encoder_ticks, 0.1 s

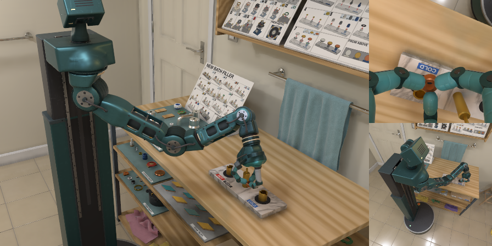R joints -50 55 68 -35 -100 -131, 495 400 124, -1 0 -100, -98 21 1, 15, tips 0 -17 136, 13 7 136, -14 8 136. Torso joints 558. Base. Camera 1324 -432 899, -75 50 -42, 55 83 1
1474,2674,2818,1647,914,558,15,0,-17,136,13,7,136,-14,8,136,558,0,0,2048

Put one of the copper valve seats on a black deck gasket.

1475,2674,2815,1647,917,559,1,0,-13,134,5,4,131,-6,6,131,558,-1,0,2048
